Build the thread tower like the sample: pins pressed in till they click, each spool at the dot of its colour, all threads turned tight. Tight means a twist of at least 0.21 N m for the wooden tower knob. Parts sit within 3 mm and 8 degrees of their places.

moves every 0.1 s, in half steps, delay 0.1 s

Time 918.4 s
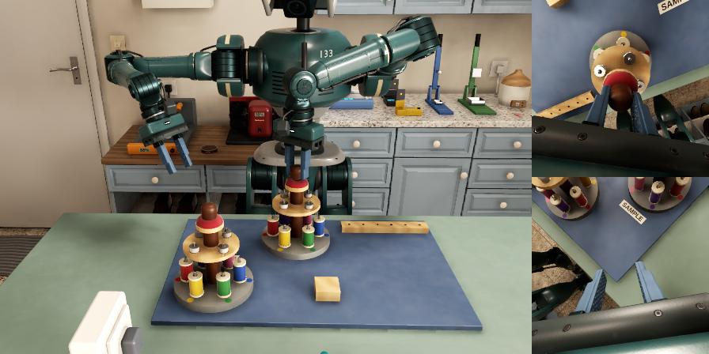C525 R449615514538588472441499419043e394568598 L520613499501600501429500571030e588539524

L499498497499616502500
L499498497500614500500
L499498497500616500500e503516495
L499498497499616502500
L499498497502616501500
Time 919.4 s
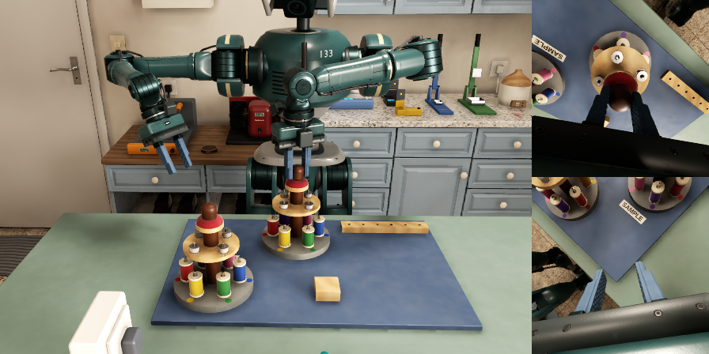C525 R449615514538588472441499419043e394568598 L520613499501600501596499527030e591550520

hold
hold
L500498500500500500510
L500498500500500500509
hold
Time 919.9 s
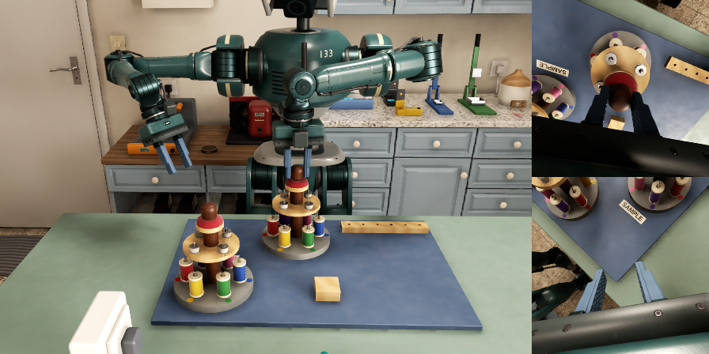C525 R449615514538588472441499419043e394568598 L520613499501600501600499510036e591551520

hold
L500500500500498500500
L500500500500466500500
L500500500500422500500
L500500500500394500500e497480505
L500500500500386500500
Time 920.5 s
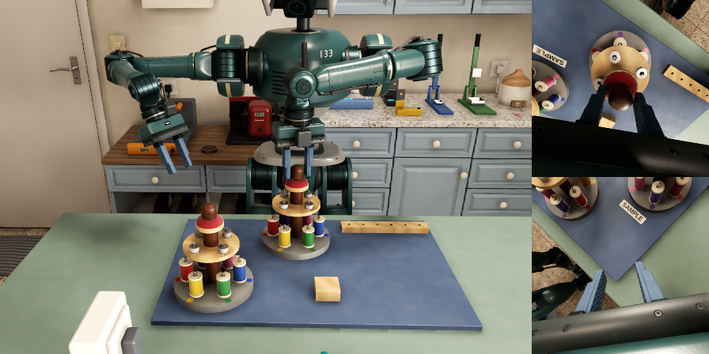C525 R449615514538588472441499419043e394568598 L520613499501600501594499535039e591550520

L500500500500384500500
L500500500500384500500
L500500500500384500500
L500500500500386500500
L499500502500384500500e492476507
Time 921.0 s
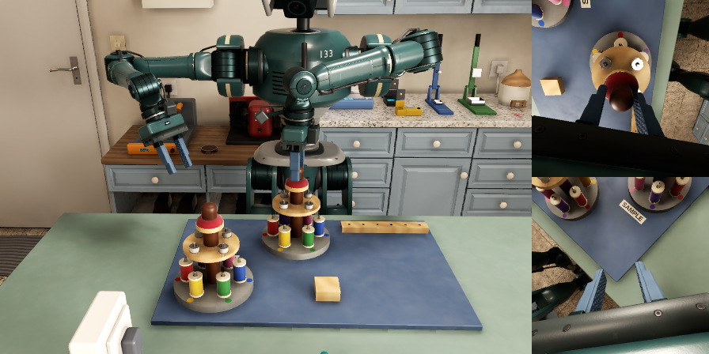C525 R449615514538588472441499419043e394569598 L520613499501600501517499599039e590545522

L499500502500384500500
L500498500500386500500
L500500500500386500500
L500500500501384498500
L500500500500384500500e485470513
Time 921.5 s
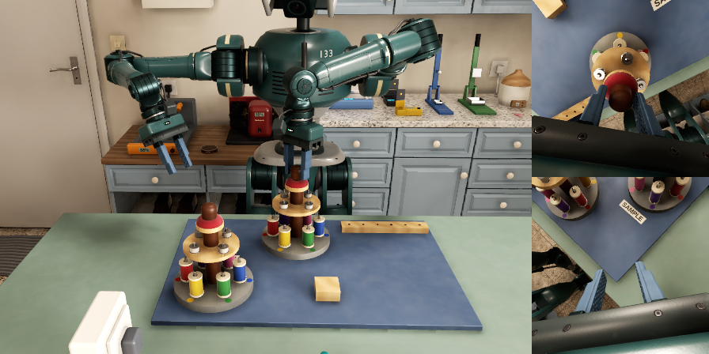C525 R449615514538588472441499419043e394568598 L520613499501600501423500564039e588539524

L500500500500386500500
L500500500500384500500
L500500500500386500500
L500500500501384498500
L500500500501386498500
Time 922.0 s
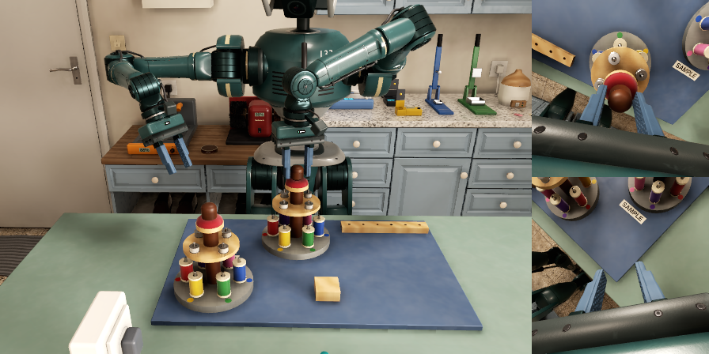C525 R449615514538588472441499419043e394569598 L520613499500600501406501465039e584533527

L500500500500386500500
L500500500500384500500
L500500500500386500500
L498498499498386499500
L499500502501386498500e464468527
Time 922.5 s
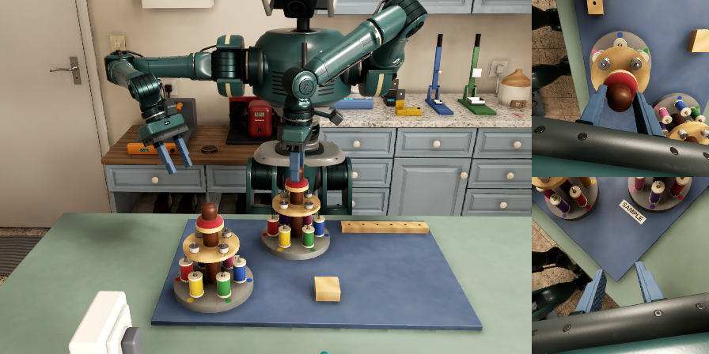C525 R449615514538588472441499419043e394569598 L520613499501600501483501401039e579526531

L500500500500418500500
L500502500500462500500
L500502500
hold
hold
